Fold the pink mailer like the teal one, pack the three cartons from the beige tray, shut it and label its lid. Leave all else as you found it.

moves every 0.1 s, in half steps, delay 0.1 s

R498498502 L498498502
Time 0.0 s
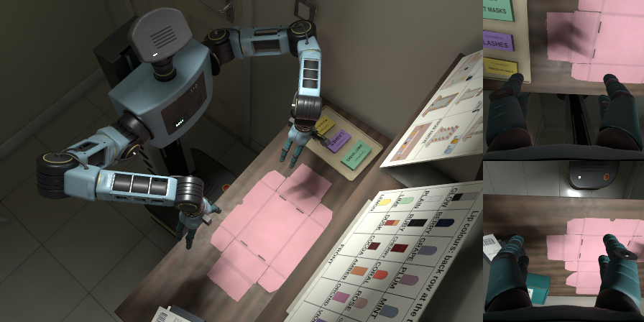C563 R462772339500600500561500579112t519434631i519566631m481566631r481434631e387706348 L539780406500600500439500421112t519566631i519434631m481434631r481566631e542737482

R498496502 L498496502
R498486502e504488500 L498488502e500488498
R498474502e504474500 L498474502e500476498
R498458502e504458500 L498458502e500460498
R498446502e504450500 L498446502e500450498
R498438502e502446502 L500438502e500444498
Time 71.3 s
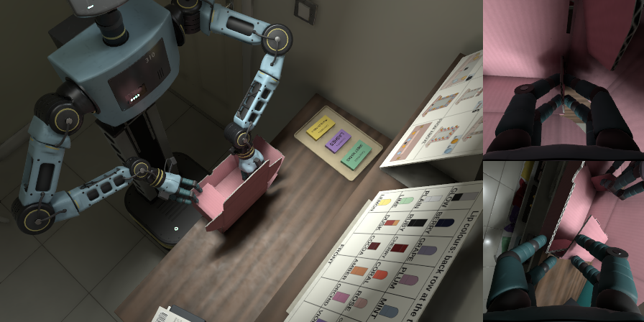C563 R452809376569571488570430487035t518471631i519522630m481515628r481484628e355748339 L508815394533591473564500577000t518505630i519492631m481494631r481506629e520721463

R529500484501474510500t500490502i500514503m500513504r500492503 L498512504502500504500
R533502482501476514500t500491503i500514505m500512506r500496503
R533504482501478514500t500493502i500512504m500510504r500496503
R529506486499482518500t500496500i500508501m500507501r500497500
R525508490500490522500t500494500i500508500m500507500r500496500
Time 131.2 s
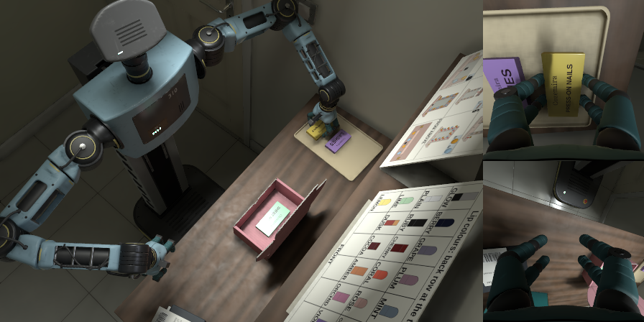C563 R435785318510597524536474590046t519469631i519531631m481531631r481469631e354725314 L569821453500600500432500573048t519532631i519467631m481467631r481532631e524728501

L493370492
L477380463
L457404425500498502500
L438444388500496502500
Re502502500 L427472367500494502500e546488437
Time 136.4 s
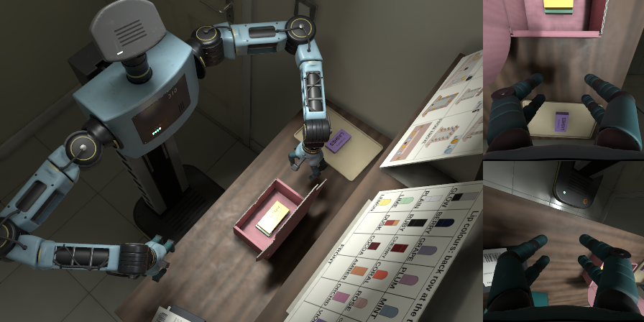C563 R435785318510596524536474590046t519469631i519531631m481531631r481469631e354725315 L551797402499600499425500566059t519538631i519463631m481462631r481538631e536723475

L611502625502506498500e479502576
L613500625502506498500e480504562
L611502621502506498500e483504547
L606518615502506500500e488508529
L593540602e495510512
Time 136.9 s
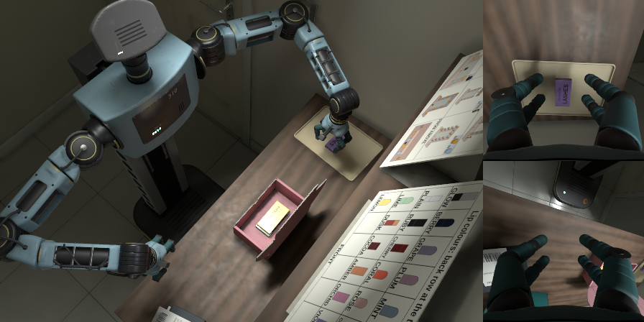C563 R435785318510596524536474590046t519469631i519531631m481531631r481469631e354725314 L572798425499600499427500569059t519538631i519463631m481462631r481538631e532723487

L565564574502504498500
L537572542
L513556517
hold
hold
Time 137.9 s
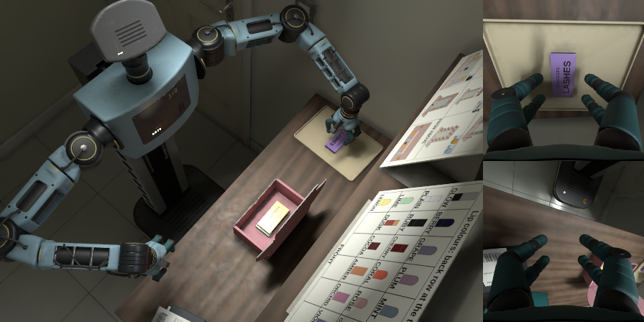C563 R435784318510597524536474590046t519469631i519531631m481531631r481469631e354725314 L583813437500600500429500570059t519538631i519463631m481462631r481538631e532728486

L500564502
L500550502
L498534502
L498516502
hold
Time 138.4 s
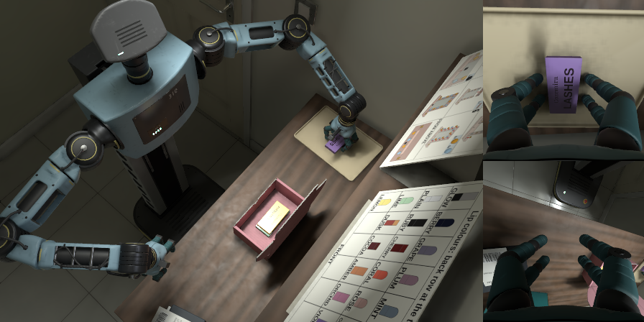C563 R435785318510597524536474590046t519469631i519531631m481531631r481469631e354725315 L583823438500600500429500570059t519538631i519463631m481462631r481538631e533731483

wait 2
Lt500495500i500505500m500505500r500495500
hold
Lt500495500i500505500m500505500r500495500
Lt500495500i500505500m500505500r500495500
Lt500495500i500505500m500505500r500495500
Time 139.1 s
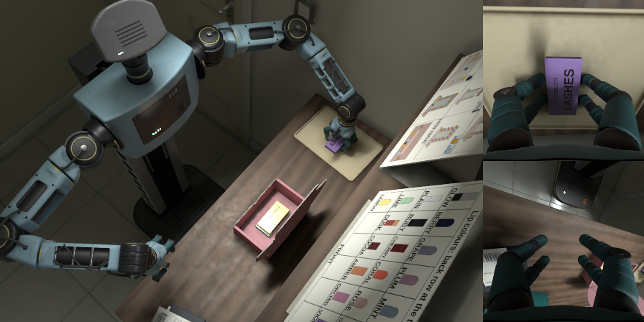C563 R435785318510597524536474590046t519469631i519531631m481531631r481469631e354725314 L583824438500600500429500570051t519533631i519467631m481466631r481534631e533732483

Lt500495500i500505500m500505500r500495500
Lt500500501i500501500m500501500r500499500
Lt500497500i500506499m500506499r500495499
Lt500493499i500511498m500511498r500489498
Lt500491498i500515497m500515497r500486497
Li500514497
Lt500492498
Lm500513497
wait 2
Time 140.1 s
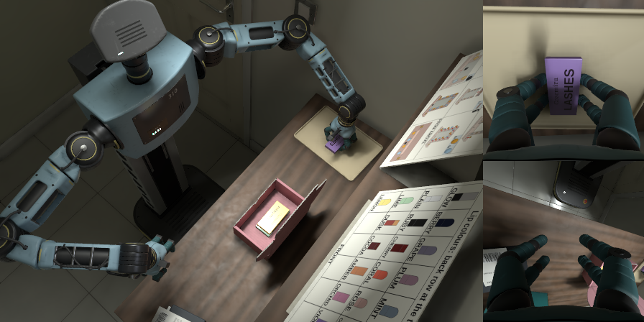C563 R435785318510597524536474590046t519469631i519531631m481531631r481469631e354725314 L583823438500600500429500570042t519529631i519471631m481471631r481529631e533732483

L498466500
L498432500
L498394500
L494378496e490456533
L472382476
L448402447500498502500
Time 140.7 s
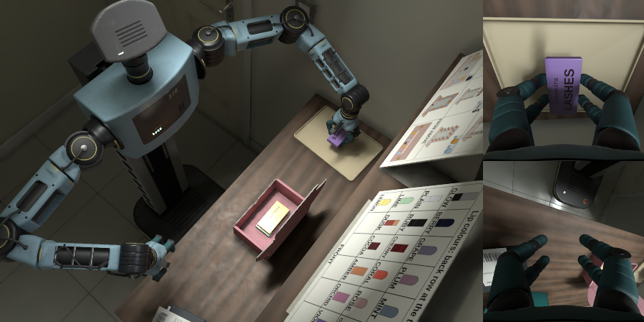C563 R435784318510597524536474590046t519469631i519531631m481531631r481469631e354725314 L583806437501600500429501570042t519529631i519471631m481471631r481529631e531725489

L420440419500496502500
L403472400500494502500
L392494389500494502500
L388504387500494502500
L388504385500494502500e523496430
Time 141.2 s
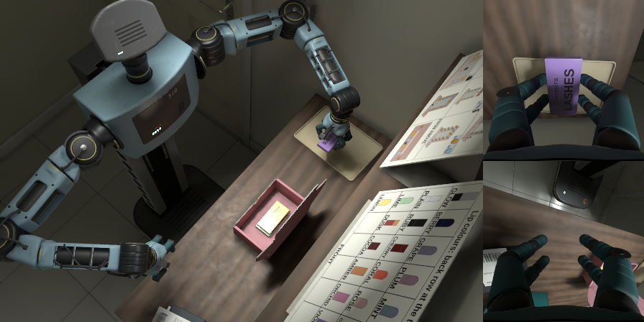C563 R435785318510597524536474590046t519469631i519531631m481531631r481469631e354725314 L568797421501600500427500568042t519529631i519471631m481471631r481529631e532723487

L390502383498494500500e518494419
L394500381e519496404
L395498379498496500500e515500395
L397496379e508500385
L399496377e500498380
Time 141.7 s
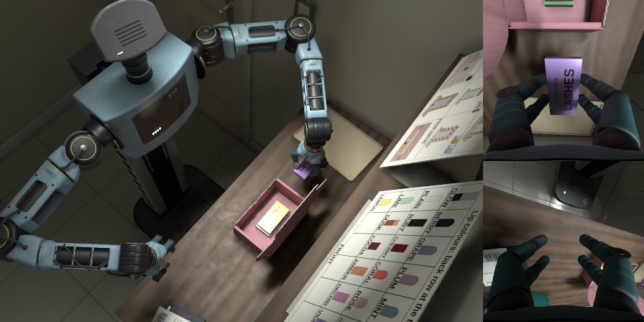C563 R435785318510597524536474590046t519469631i519531631m481531631r481469631e354725314 L546797396501600501424500565042t519529631i519471631m481471631r481529631e537722469

L401496376
L405498378
L412510388
L423530403
L448560437e471532422
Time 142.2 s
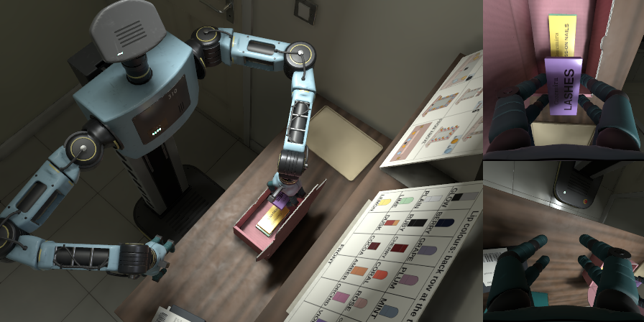C563 R435785318510597524536474590046t519469631i519531631m481531631r481469631e354725314 L526797370501600501424500565042t519529631i519471631m481471631r481529631e535723443

L472582470
L491586493
L500576502
L502556504
L502538504
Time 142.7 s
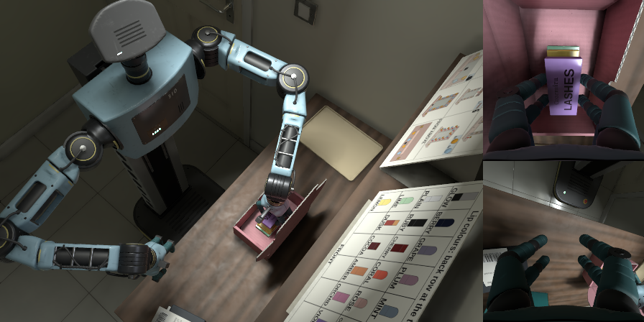C563 R435785318510597524536474590046t519469631i519531631m481531631r481469631e354725314 L519812361500600501424500565042t519529631i519471631m481471631r481529631e530731432

hold
L500508504
hold
hold
hold
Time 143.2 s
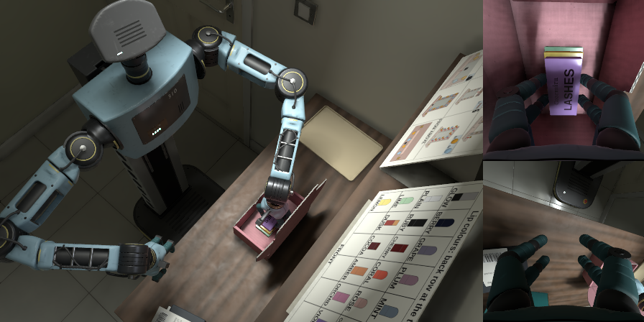C563 R435785318510596524536474590046t519469631i519531631m481531631r481469631e354725314 L519817361500600500424500565042t519529631i519471631m481471631r481529631e530734432

hold
hold
L500498504
hold
hold
L500500504
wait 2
R534494502493494490500t500505500i500495500m500495500r500505500 Lt500496499i500507499m500507499r500494499
R570488501485486479500 L500496504t500501500i500501500m500501500r500501500
R610484500476478466500t500505500i500495500r500505500 L500486504t500502500i500498500m500498500r500502500
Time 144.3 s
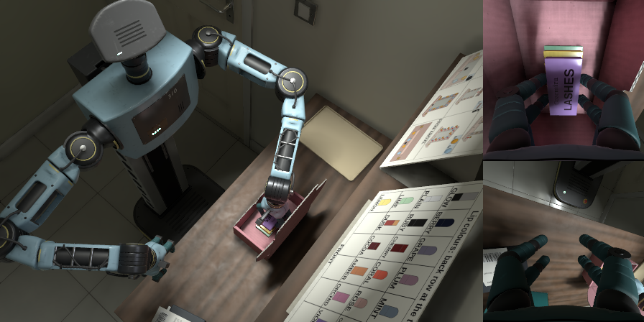C563 R436784318511597524535474590044t519470631i519530631m481530631r481470631e355725314 L519817361500600500424500565043t519529631i519470631m481471631r481529631e530734432

R632480501471474460500t500501500i500498500m500499500r500501500 L502470502t500504500i500496500m500496500r500504500
R644478500469472456500t500506498i500490497m500491498r500509498e576530469 L500444502t500506500i500493500m500493500r500506500
R648478500469472452500t500502500i500498500m500497500r500502500e576528473 L500418504500502500500t500496500i500505500m500505500r500495500e509458507
R648480496470466446500t500506499i500492498m500492498r500508498e569526479 L503396512500510500500t500495500i500505500m500505500r500495500e511446521
R646484492478456437500t500499501i500503501m500501501r500498501e559530488 L510388525502526498500t500493500e516442531
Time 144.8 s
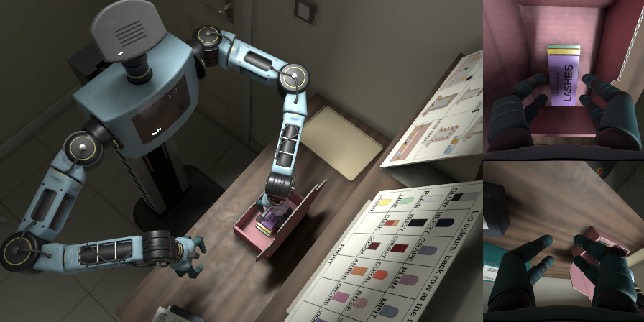C563 R463781317533594510512486598028t519477630i519521630m481523630r481478630e368731308 L519809361500600500424500565051t519534631i519466631m481466632r481534631e531730434

R633494483493440428500m500502501 L528404556502560496500t500495500i500506500m500506500r500495500e522448557
R616504472507426421500i500504501 L546428587503596492500t500495500r500495500
R590510464513428425500 L558450608503620490500t500498500i500504499m500504499r500496499
R568508463514440435500t500499500 L560460614503628488500t500495499i500509498m500509498r500491498
R541504477509462455500 L564464608501630484500t500498500i500504499m500504499r500497499e509480626
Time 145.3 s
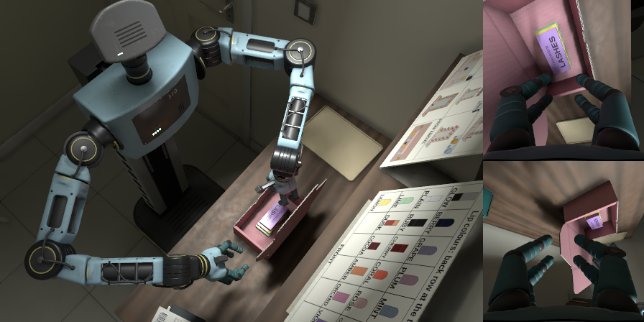C563 R491780313566569531464493593031t519477631i519524631m481524631r481476631e379740307 L526790374505600499462503592034t519525631i519475631m481475631r481526631e536719448

L565466600496630478500t500495499i500507498m500507498r500493499e499486632
L566468584488628473500t500501501i500497501m500497501r500502501e488494639
R498498502 L567470570480626469500m500496501r500503501e476506642
L570474551470624468500
L573476537464622466500
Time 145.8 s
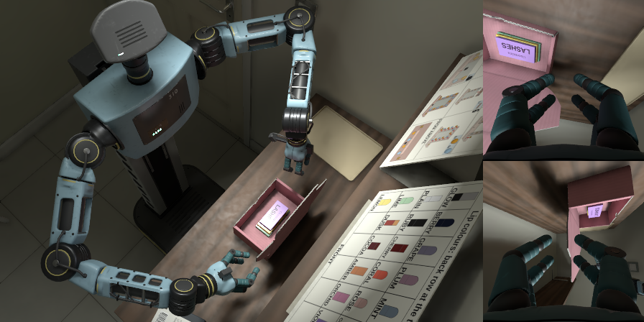C563 R496780311571554545448498585032t519476631i519524631m481524631r481476631e383746308 L540783393514598483553507584028t519523631i519478631m481478631r481522631e535717478

L573482519454618469500
L574488503446614474500
L573496483437606482500
L572502467431596491500
L563504456434580497500
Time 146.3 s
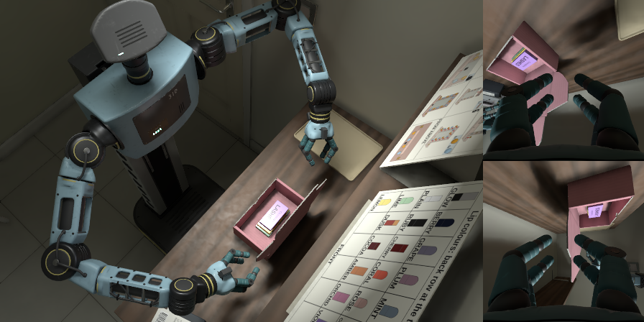C563 R497780311572554545448498586032t519476631i519524631m481524631r481476631e384747308 L555780395500582443599508511031t519523631i519477631m481476631r481524631e527723497

L553504452442564502500e531550426
L537504455454548503500e525570422
L518504471470530504500e514562443
hold
hold
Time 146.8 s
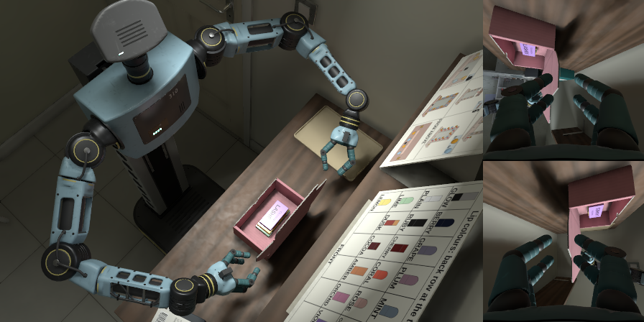C563 R497780311572554544448498586032t519476631i519524631m481524631r481476631e384746308 L565780386468556424593503463031t519523631i519476631m481476631r481524631e532733484

L494498500498500500500
hold
hold
hold
hold
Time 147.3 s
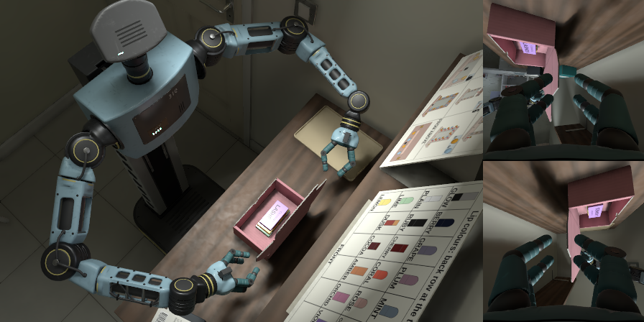C563 R497780311572554545448498586032t519476631i519524631m481524631r481476631e384746308 L565781386466554423592503461031t519523631i519476631m481476631r481524631e532735484

R496498500 L496498500
L496498498
R496498498
hold
hold
